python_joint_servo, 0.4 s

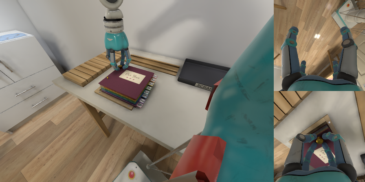R joints 61 57 -72 107 75 -78 -145, 430 -252 44, 1 0 -100, -89 -45 -1, 25, tips 0 -19 123, 19 0 124, 0 19 123, -19 0 123. L joints 80 105 -58 110 -67 103 -62, 344 467 347, 0 1 -100, 0 -100 -1, 126, tips 0 73 123, 73 0 123, 0 -73 123, -73 0 123. Torso joints 476. Base. Head -45 46. Camera 133 -57 248, 49 -49 -72, -71 -71 0
right.servo_j([1.067, 1.003, -1.261, 1.860, 1.317, -1.368, -2.531])
right.gripper.move(0.025)
right.move_thumb(0.000, -0.019, 0.123)
right.move_index(0.019, 0.000, 0.124)
right.move_middle(0.000, 0.019, 0.123)
right.move_ring(-0.019, 0.000, 0.123)
left.servo_j([1.397, 1.832, -1.014, 1.915, -1.173, 1.793, -1.083])
left.gripper.move(0.126)
left.move_thumb(0.000, 0.073, 0.123)
left.move_index(0.073, 0.000, 0.123)
left.move_middle(0.000, -0.073, 0.123)
left.move_ring(-0.073, 0.000, 0.123)
torso.move(0.476)
base.move(0.000, 0.000, 0.000)
head.move(-0.786, 0.801)

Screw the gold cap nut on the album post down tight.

right.servo_j([1.066, 1.004, -1.261, 1.859, 1.319, -1.368, -2.535])
right.gripper.move(0.016)
right.move_thumb(0.000, -0.015, 0.123)
right.move_index(0.014, 0.000, 0.123)
right.move_middle(0.000, 0.014, 0.122)
right.move_ring(-0.015, 0.000, 0.123)
head.move(-0.784, 0.801)
